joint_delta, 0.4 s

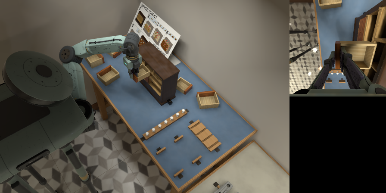R joints -73 109 59 110 -121 -110 42, 593 82 228, -1 0 -100, 100 -1 -1, 12. Torso joints 598. Base. Camera 98 -714 1339, 34 47 -82, 81 -59 0

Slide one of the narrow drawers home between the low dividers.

R505500504494508503503488 B500500500
